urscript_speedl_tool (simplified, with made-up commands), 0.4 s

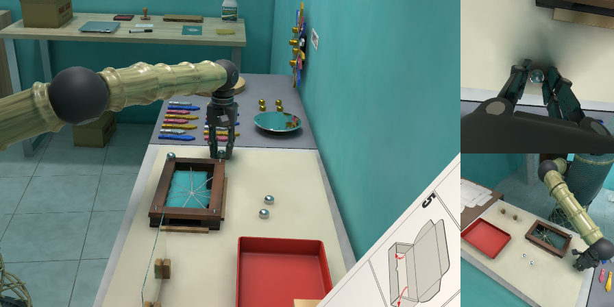R -4 658 1323, 1 100 0, -98 1 20, 32. Base. Camera 694, 2 45 89, 100 -3 0

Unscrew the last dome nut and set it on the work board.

speedl(in_tool([0.000, -0.001, -0.046, 0.00, 0.01, 0.90]), a=5)
rq_move(181)
set_base([0.000, 0.000, 0.000])
